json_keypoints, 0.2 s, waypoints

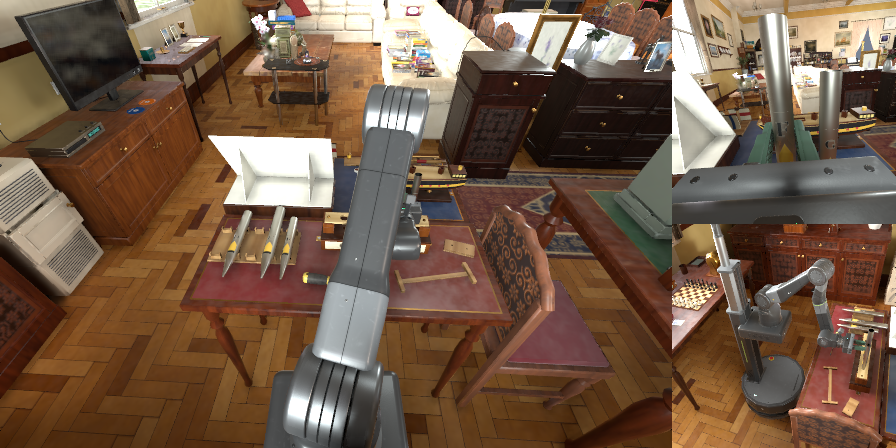R 672 -191 223, 100 -5 0, -5 -100 0, 25. Base. Head 0 43. Camera -85 -1 796, 73 0 -68, 0 -100 0
{"arm": {"points": [551.9, -184.4, 222.7, 672.9, -168.4, 222.8, 670.5, -213.2, 222.8]}, "base": [0.0, 0.0, 0.000], "head": [0.000, 0.751]}

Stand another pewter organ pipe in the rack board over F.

{"arm": {"points": [551.9, -184.0, 204.7, 672.3, -180.0, 204.8, 671.2, -200.9, 204.8]}}
